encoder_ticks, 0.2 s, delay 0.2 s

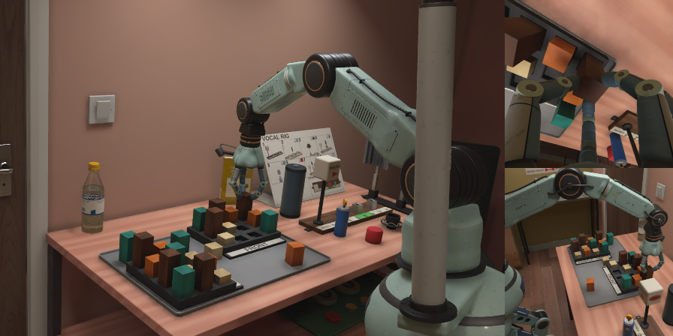R joints 21 53 60 3 59 78, 585 -235 105, -1 -1 -100, -17 -98 1, 32, tips 0 -21 145, 23 13 146, -22 12 146. Torso joints 241. Base. Camera -327 1061 646, 55 -79 -28, -80 -59 11
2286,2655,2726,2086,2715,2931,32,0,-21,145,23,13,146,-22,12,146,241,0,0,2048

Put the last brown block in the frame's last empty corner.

2285,2658,2725,2086,2713,2931,19,0,-22,145,24,13,146,-23,12,146,241,0,0,2048
